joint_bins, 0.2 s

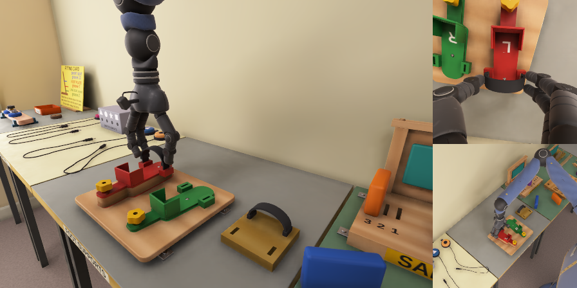R joints 107 36 -119 114 -69 5 89, 693 -180 879, 0 -1 -100, 23 97 -1, 81, tips 0 -52 177, 15 51 178, -15 51 178. Torso joints 668. Camera 204 -547 1112, 88 34 -34, 36 -93 0

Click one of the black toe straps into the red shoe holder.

126 128 128 127 129 126 127 110 128 128 128 128 128 128 128 128 128 128
